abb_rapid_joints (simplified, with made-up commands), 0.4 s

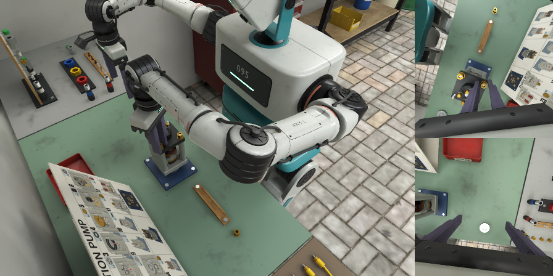R joints 118 75 -102 114 -77 101 -142, 378 -361 192, 0 0 -100, 4 -100 0, 128. L joints 104 5 -89 89 105 -92 -153, 400 -49 181, 0 0 -100, 84 54 0, 24. Torso joints 341. Base. Camera 574 458 815, -36 -54 -76, -82 57 -1
T_ROB_R: MoveAbsJ [118.1,74.9,-101.8,114.2,-76.8,100.9,-142.2], v10, fine, tool0;
T_ROB_R: g_MoveTo 128.0;
T_ROB_L: MoveAbsJ [104.4,5.0,-89.2,88.7,104.5,-92.2,-153.5], v10, fine, tool0;
T_ROB_L: g_MoveTo 24.1;
Set_torso [341.0];
Set_base [0.0,0.0,0.0];

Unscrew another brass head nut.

T_ROB_L: g_MoveTo 0.0;
Set_base [-0.1,0.0,0.0];
